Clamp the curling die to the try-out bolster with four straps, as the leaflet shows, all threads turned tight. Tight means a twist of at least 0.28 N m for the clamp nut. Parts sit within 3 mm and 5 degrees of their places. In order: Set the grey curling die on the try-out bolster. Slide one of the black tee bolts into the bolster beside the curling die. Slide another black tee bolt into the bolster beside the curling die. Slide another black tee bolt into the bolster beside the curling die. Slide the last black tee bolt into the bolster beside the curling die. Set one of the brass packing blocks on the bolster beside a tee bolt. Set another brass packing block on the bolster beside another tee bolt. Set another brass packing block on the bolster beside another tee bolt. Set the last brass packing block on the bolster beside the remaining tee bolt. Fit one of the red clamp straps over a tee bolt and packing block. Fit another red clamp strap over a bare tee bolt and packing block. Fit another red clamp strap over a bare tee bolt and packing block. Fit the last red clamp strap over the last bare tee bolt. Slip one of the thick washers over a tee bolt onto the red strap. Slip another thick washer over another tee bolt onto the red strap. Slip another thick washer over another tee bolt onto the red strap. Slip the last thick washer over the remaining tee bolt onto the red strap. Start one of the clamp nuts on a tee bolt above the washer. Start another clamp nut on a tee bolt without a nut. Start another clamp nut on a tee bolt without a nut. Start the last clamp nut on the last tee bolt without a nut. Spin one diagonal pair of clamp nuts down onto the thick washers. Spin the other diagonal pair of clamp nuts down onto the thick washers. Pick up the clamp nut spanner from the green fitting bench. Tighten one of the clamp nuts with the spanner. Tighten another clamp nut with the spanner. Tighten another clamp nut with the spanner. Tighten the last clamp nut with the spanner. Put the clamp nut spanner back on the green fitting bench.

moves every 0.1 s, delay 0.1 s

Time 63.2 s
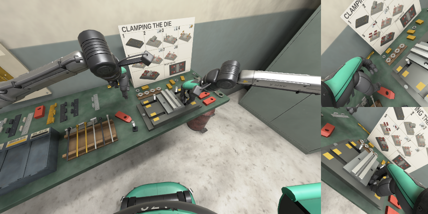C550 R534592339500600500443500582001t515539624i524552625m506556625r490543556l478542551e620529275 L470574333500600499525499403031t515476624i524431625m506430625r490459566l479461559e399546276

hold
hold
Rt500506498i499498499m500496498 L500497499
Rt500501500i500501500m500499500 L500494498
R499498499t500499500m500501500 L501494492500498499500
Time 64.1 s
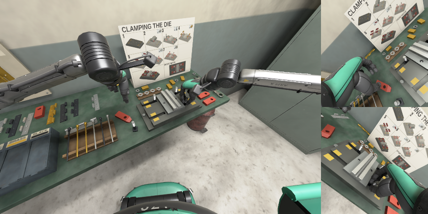C550 R533590339500600500443500582006t515536625i524555625m506560626r490543556l478542551e620529275 L472573325500600500533500406031t515476624i524431625m506430625r490459566l479461559e399546277

R499476507t500488499i500514500m500511499 L510524460500488500500e506486508
R497474518t500490500m500508500r500498507l501498506 L508523467500490500500e507489508
R494474528l500499503 L506518477499493500500e507492507
R492477536r500501503 L503513487499496500500e505494505
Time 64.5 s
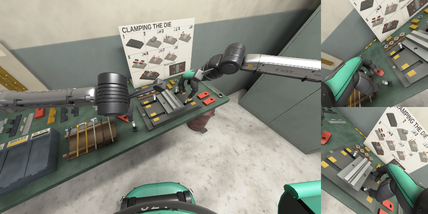C550 R532580345500600500443500582029t514525624i524568625m506569625r490541562l479540555e618526277 L475583311500600501547501412031t515476624i524431625m506430625r490459566l479461559e401541280

R492482537t501500500r500500502l500500502 L501509494499498500500e503495503
R494488530r500500502
R496493519r500499503
R499496508r500499501l500500502
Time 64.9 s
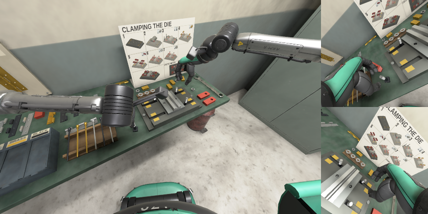C550 R529574358501600499442501582030t515524624i524569625m506569625r490541565l478539558e611522285 L476586308500600500550500413031t515476624i524431625m506430625r490459566l479461559e403539281

R500498502r500499501
hold
Rl501500501
L500501500t500498500i500503500m500503500
R500497500 L501504501t500496500i500505500m500505500e501498501
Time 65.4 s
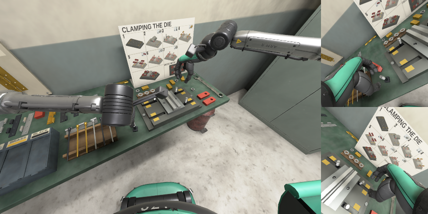C550 R529573359500600500443500582030t515524624i524569625m506569625r490540566l478539559e610522286 L476586308500600500550500413031t515476624i524431625m506430625r490459566l479461559e403539281

R500493500 L502509501t500496500i500505500m500505500e502496502
R500487500 L503515501t500496500i500505500m500505500e504496503
R500482499 L503520502500501501500t500497500i500505500m500505500e505501503
R500476499 L503520502t500497500i500505500m500505500e504505503
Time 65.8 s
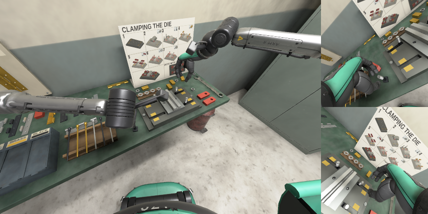C550 R529570359500600500443500582030t515524624i524569625m506569625r490540566l479539560e610521286 L476590309500600500550500413021t515472624i524436625m506436625r490459566l479461559e403538282

R500473500 L502517501t500497500i500506500m500505500
R500475500e497491500 L501510500t500496500i500506500m500505500
R500477500e497490500 L500504500t500496500i500506500m500505500
R500484500e498494500 Lt500496500i500506500m500505500
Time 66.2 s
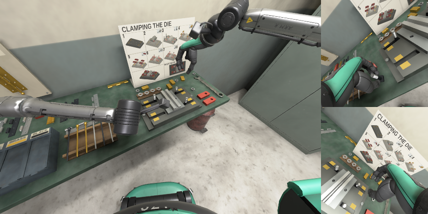C550 R529560359500600500443500582030t515524624i524569625m506569625r490540566l479539560e609518285 L477596309499600500549500413011t515468624i524443626m506442625r490459566l479461559e405540282

R500490499e499497500 Lt500496500i500505499m500505500
R500496500e499497500 Lt500499500i499502499m500501500
Re499497500 Lt500495498i499503498m500502498r500500499l500500499
L500498499t501490496i498504498m499503497r500500497l500500497
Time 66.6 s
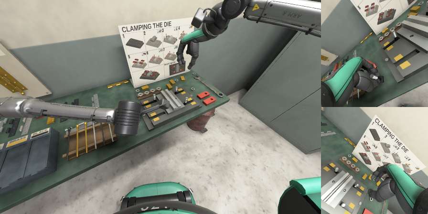C550 R529555359501600500443500582030t515524624i524569625m506569625r490540566l479539560e609516285 L477597309499600500549500413004t515466625i524447626m506446626r490459566l479461559e405540282

L501496500500499500500t501488496i499505498m499504497l501500497
L504489502500497500500t501490497r500500497e506490505
L509485504500493500500i499506498m500505498r500500497l501499498e513483511
L518483509500487500500l501500498e528477519
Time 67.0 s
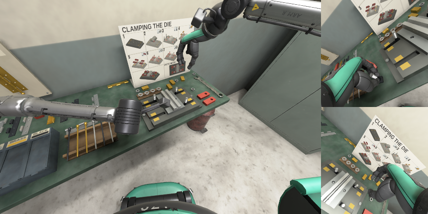C550 R529555359501600500443500582030t515524624i524569625m506569625r490540566l479539560e609515285 L478595310499600500550500414002t515464623i524447625m506446625r490460563l479461556e406539283

L526485513500482500500r500500497l500500498e542476524
L527491513500481500500l500500498e543480521
L522500510500484500500r500499497l500500498e535487514
L512506505500491500500e521491507
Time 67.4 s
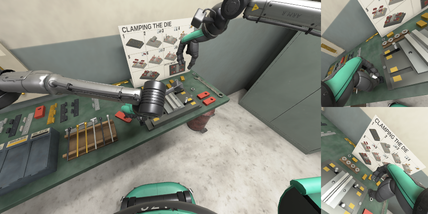C550 R529556359501600500443500582030t515524624i524569625m506569625r490540566l479539560e609515285 L487589314499600499568500427001t515464623i524448625m506446625r490460560l479460554e420529292

L503508501r500499498l500499498e508494502
L499507500e501495500
L500504500501500499500r500499498e501493500
hold
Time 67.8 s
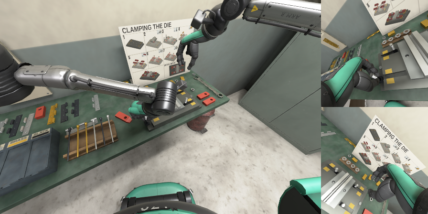C550 R529556359500600500443500582030t515524624i524569625m506569625r490540566l479539560e609516286 L490593316499600499574500433001t515464623i524448625m506446625r490459557l478460552e426527294

L500501500r500499499l500499499
hold
hold
L500501500e502497500
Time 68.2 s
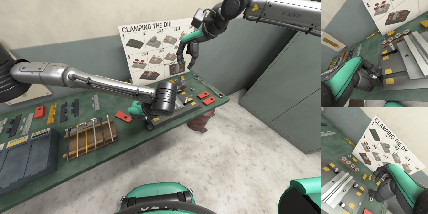C550 R529556359500600500443500582030t515524624i524569625m506569625r490540566l479539560e609515285 L490593316500600500574500433001t515464624i524448625m506446625r490458556l478459551e426525294

Le503493500
L500502500
Le503494500
L500502500
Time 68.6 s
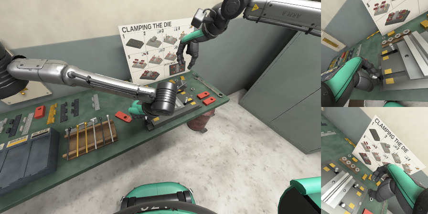C550 R529555359500600500443500582030t515524624i524569625m506569625r490540566l479539560e609515286 L490593316500600500574500433001t515464624i524448625m506446625r490458556l478458551e427523294

hold
hold
hold
L499500500499501500500
L499499501
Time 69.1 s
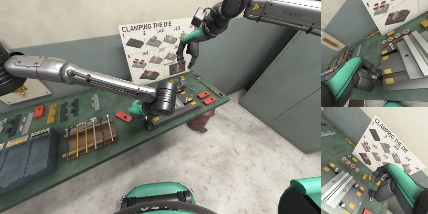C550 R529555359500600500443500582030t515524624i524569625m506569625r490540566l479539560e609515285 L490593316500600500574500433001t515464624i524448625m506446625r490458556l478458551e427522293

L500498501500501500500
L502498502
L504499502
L506500503
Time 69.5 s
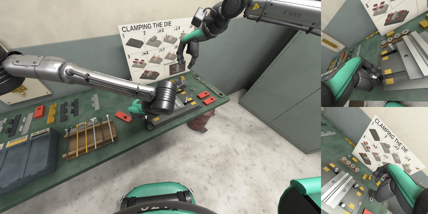C550 R529555359500600500443500582030t515524624i524569625m506569625r490540566l479539560e609515285 L490592316500600500573500432001t515464624i524448625m506446625r490458556l478458551e427522293

L508501503
L509502504
L508501504
L506501504
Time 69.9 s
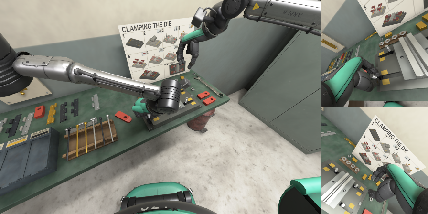C550 R529555359500600500443500582030t515524624i524569625m506569625r490540566l479539560e609515285 L493593318500600500573500432001t515464624i524448625m506446625r490458556l478458551e430522294

L505501503
hold
hold
hold
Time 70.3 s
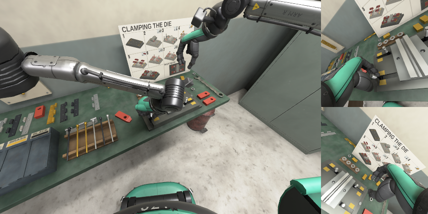C550 R529555359500600500443500582030t515524624i524569625m506569625r490540566l479539560e609515285 L495593319500600500573500432001t515464624i524448625m506446625r490458556l478458551e432523295

L502501501
L506501503
L512501506e512498502
L517501509
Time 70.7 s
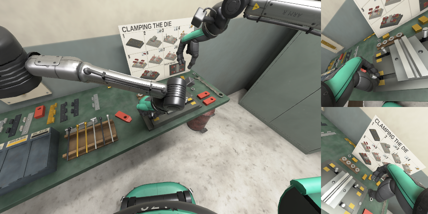C550 R529555359501600500443500582030t515524624i524569625m506569625r490540566l479539560e609515286 L497593320500600500573500432001t515464624i524448625m506446625r490458556l478458551e433523295

L519501510
L520501510t500491497m500505498r499499500
L517501509
L513500507
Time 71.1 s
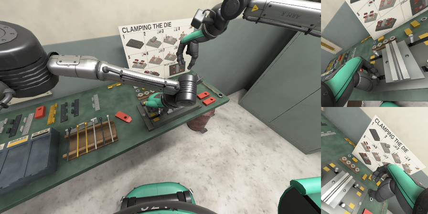C550 R529556359500600500443500582030t515524624i524569625m506569625r490540566l479539560e609515286 L505593324500600500573500432001t515464624i524448625m506446625r490457556l478458550e441524297

L508500504
L504500502
L502500501
hold
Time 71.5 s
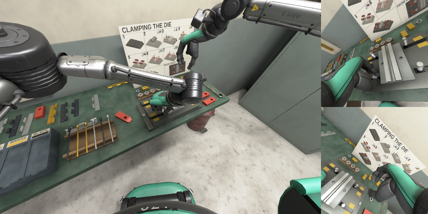C550 R529556359500600500443500582030t515524624i524569625m506569625r490540566l479539560e609515286 L508593325500600499573500432001t515464624i524448625m506446625r490457556l478458550e444524297

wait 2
R500497500t500494500i499507500m500507500 Lt500495499i499503499m500502499
R500495501t500488500i499512500m500512500 Lt500501500i500501500m500501500
R498498505t500485500i500515500m500515500 Li500499500m500499500
R495506511500501500500 L500498500t500502500i500498500m500498500
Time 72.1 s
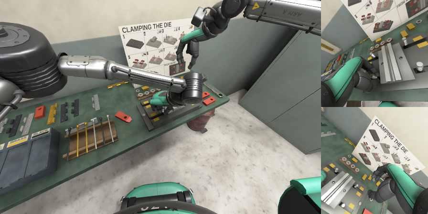C550 R529555359501600500443500582041t515519624i524575625m506575625r490540566l479539560e609515286 L508593325500600500573500432002t515465624i525448625m506446625r490457556l478458550e444524297

R492519518500503500500 L500493500t500502500i500497500m500497500
R490532523500504500500 L500487500500501500500t500503500i500497500m500497500
R488543527500504500500 L497480502500502500500t500508500i500488500m500489500r500502503l500501503
R487547529501504500500 L493475505500505500500t500510500i500486500m500488500r500501503
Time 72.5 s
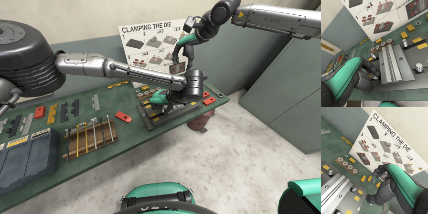C550 R526562366501600499445501584061t515509624i524585625m506585625r490540566l479539560e604517290 L508591325500600500573500432008t515467624i525445625m506443625r490457556l478458550e444523297

R487548528501504500500 L483475512500512500500t500507500i499488500r500502507l501502506e476482494
R488546526501504500500 L472479519500520500500t500503500l501501503e461483490
R490539521501504500500 L460484527500527500500r500500504e445488484
R492531516 L453488532500533500500r500500502l500500502e434493476
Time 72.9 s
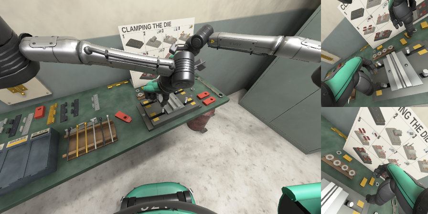C550 R521581378500600499450501587062t515509624i524585625m506585625r490540566l479539560e594524298 L501581330500600500560500420029t515476624i524431625m506431625r490459562l478461556e433517294

R495521509 L449490534500536500500r500500502e434500470
R498511504501501500500 L450490533500536500500e440506467
R500504501 L454490531501533500500l501500502e453507469
L461493527501528500500r500501501
